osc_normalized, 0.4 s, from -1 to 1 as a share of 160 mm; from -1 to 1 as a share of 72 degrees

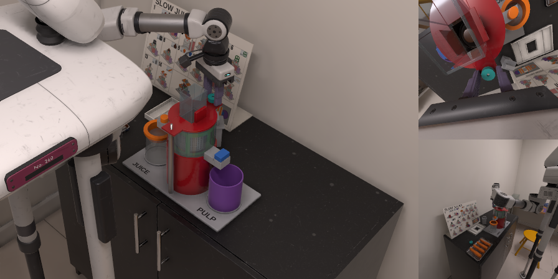R 645 -2 264, 0 0 -100, 23 97 0, 35. Base. Camera -380 -844 1267, 58 48 -66, 67 -74 5

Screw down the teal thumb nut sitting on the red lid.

[-0.001, -0.001, 0.000, 0.002, 0.000, 0.708, 0.36, 0.000, 0.000, 0.000]
